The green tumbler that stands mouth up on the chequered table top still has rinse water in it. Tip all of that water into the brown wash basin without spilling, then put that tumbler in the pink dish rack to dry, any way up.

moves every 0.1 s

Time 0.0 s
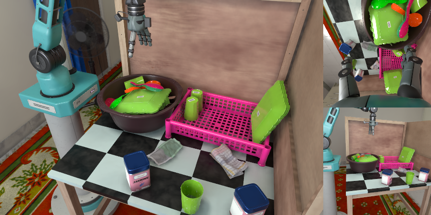C535 R477587474500600500538500592106t500436622i519562623m500562623r481562623

hold
R501501499500503500500
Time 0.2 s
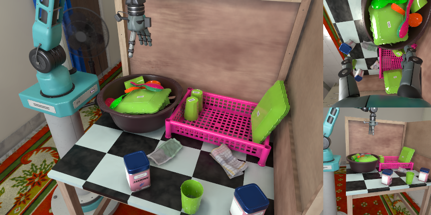C535 R477587474500600500539500592106t500436622i519562623m500562623r481562623

R504504497500507499500
R508508494499513498500
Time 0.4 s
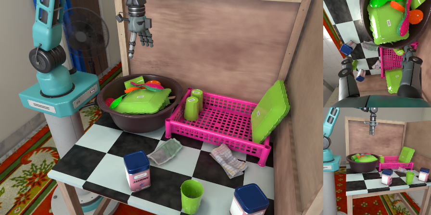C535 R479588473501600500545500589106t500436622i519562623m500562623r481562623

R512511491498521497500
R516514489498528496500
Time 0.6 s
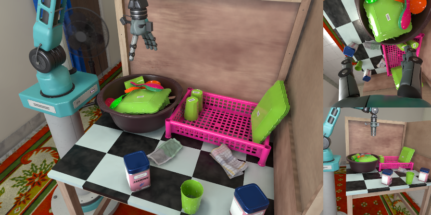C535 R481590472502600498555500583106t500436622i519562623m500562623r481562623

R518517486498532495500
R518518484498534494500
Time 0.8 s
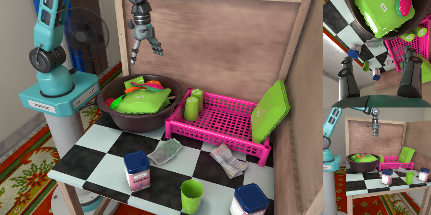C535 R485595468506600496577498564106t500436622i519562623m500562623r481562623

R518518484498535494500
R518518484499535494500
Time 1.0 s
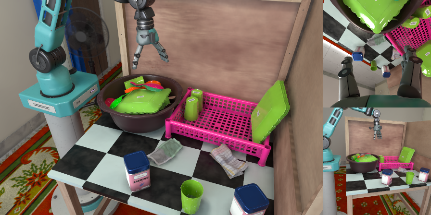C535 R489599464508599492591495542106t500436622i519562623m500562623r481562623

R518519483499535493500
R516519482498535492500
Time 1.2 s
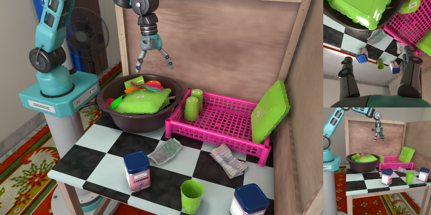C535 R493603460511599489598491518106t500436622i519562623m500562623r481562623

R516519482498535492500
R516519481499534491500
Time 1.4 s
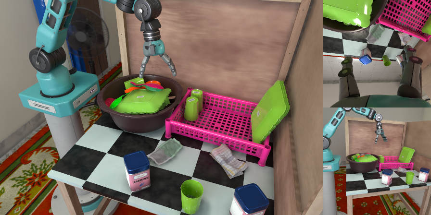C535 R497607457514598485599485492106t500436622i519562623m500562623r481562623

R515520480499534491500
R514520480499534490500
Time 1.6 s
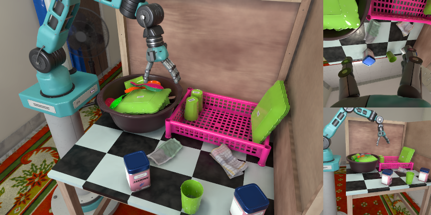C535 R500611452516597481592479468106t500436622i519562623m500562623r481562623

R514520481499534489500
R513519479499534488500
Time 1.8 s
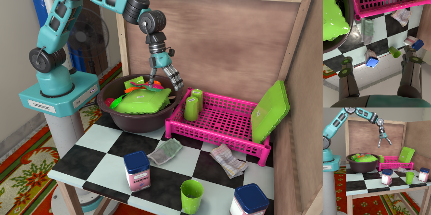C535 R503615448518595476580471447106t500436622i519562623m500562623r481562623

R512519479499533488500
R511520478499533488500
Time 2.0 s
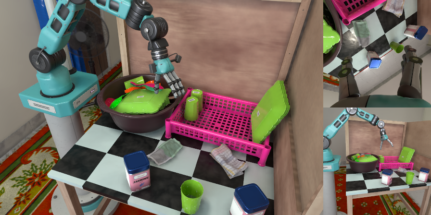C535 R505619443520593470562465430106t500436622i519562623m500562623r481562623

R511520477499533487500
R511520477499533485500
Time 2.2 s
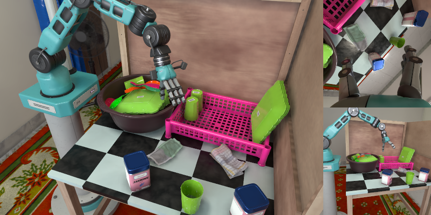C535 R508623438521591465539459417106t500436622i519562623m500562623r481562623

R510520477499532484500
R508521476499532484500
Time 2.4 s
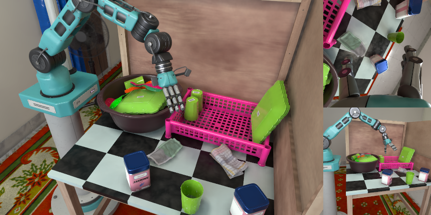C535 R510628433522589459514456411106t500436622i519562623m500562623r481562623

R508521475498531483500
R508521475498530482500
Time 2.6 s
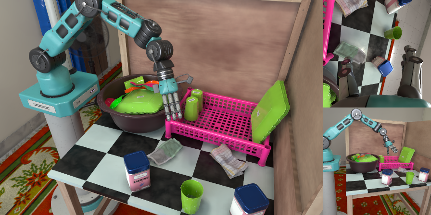C535 R512632427523585453488454412106t500436622i519562623m500562623r481562623

R507521475498530481500
R506523474498529480500
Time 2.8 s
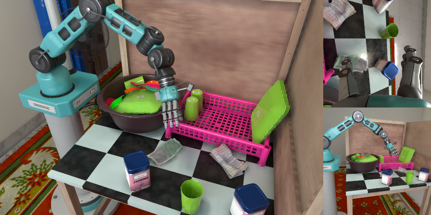C535 R513636422524581447463457418106t500436622i519562623m500562623r481562623

R506524473497528479500
R505524472497527478500
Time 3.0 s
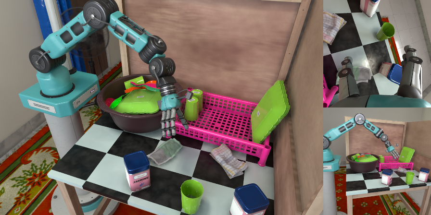C535 R514642416524576440441463429106t500436622i519562623m500562623r481562623

R504526471496526477500
R503528470496524476500
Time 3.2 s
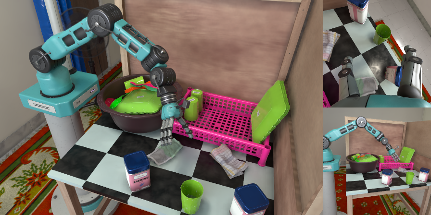C535 R515647409525570433423473442106t500436622i519562623m500562623r481562623

R503531469495522475500
R502531470496519478500
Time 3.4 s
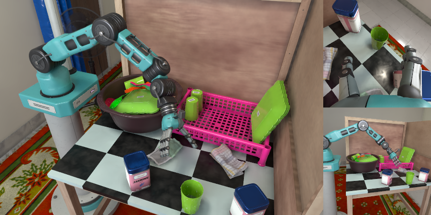C535 R516654403526564427411486456106t500436622i519562623m500562623r481562623

R502531473497514482500
R502526479498509487500
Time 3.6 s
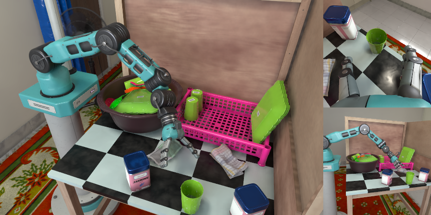C535 R516660397526559424407496465106t500436622i519562623m500562623r481562623

R501519486499505493500
R501511492499503497500
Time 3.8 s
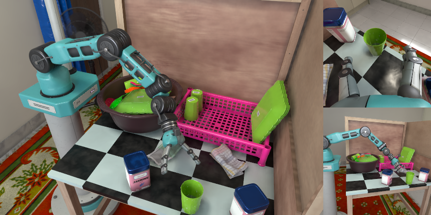C535 R516663394526558423405499468106t500436622i519562623m500562623r481562623

hold
R500501500500500499500
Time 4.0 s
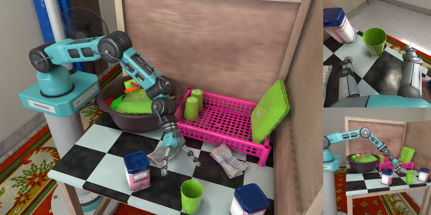C535 R517664394526557422405500468106t500436622i519562623m500562623r481562623

hold
hold
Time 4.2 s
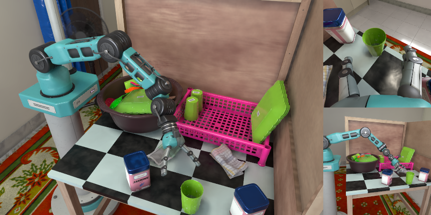C535 R516664394526557422405500468106t500436622i519562623m500562623r481562623

R501500500
R503502496t500504500i500496500m500496500r500496500
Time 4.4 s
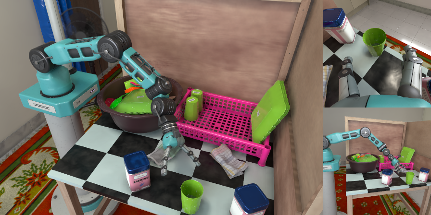C535 R517664394526557422405500468106t500436622i519562623m500562623r481562623

R505506491t500507500i500493500m500493500r500493500
R508513483500500501500t500510500i500490500m500490500r500490500
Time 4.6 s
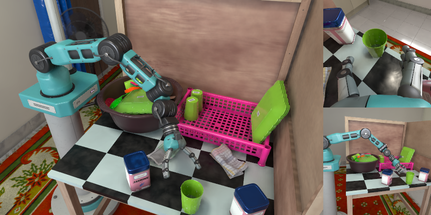C535 R518665391526557422405500468101t500441622i519557624m500557624r481557624

R510517477t500510499i500490499m500490499r500490499
R510519474t500509499i500491499m500491499r500491499
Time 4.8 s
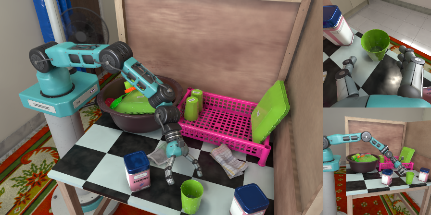C535 R520669386526558422405500468088t500447622i519550623m500550623r481550623

R509518475t500507500i500496500m500496500r500496500
R508516479t500501500
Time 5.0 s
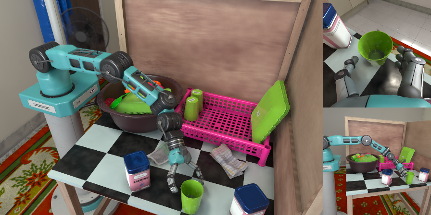C535 R522673381526558423405499468082t500451622i519548623m500548623r481547623

R506513482t500502502i500496501m500496501r500496501
R505509488t500496500i500498500m500498500r500498500
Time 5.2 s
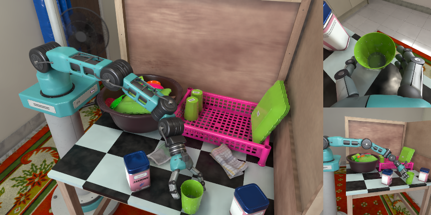C535 R523676377526558423405500468081t500450623i519546624m500546624r481546624

R503505493t500501500
R501502497t500503500
